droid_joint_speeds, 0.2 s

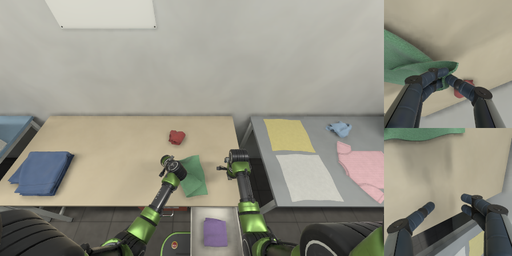R joints -1 -2 95 0 -103 1, 506 -213 882, 51 0 -86, 86 0 51, 50, tips 0 -34 146, 12 33 147, -12 33 147. L joints -25 -2 87 -57 -65 -76, 540 127 872, 43 0 -90, 52 82 24, 0, tips 0 3 140, 12 -7 144, -12 -9 145. Torso joints 762. Base. Head 0 52. Camera 109 0 1762, 62 0 -78, 0 -100 0

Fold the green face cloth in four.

[-0.09, 0.18, -0.22, 0.28, -0.06, 0.43, 0.68, 0.000, 0.042, -0.008, 0.000, -0.032, -0.005, 0.000, -0.029, -0.005, 0.02, 0.01, -0.01, 0.04, 0.03, 0.00, 1.00, 0.000, 0.000, 0.000, 0.000, 0.000, 0.000, 0.000, 0.000, 0.000, 0.000, 0.000, 0.000, 0.00, 0.00, 0.00]
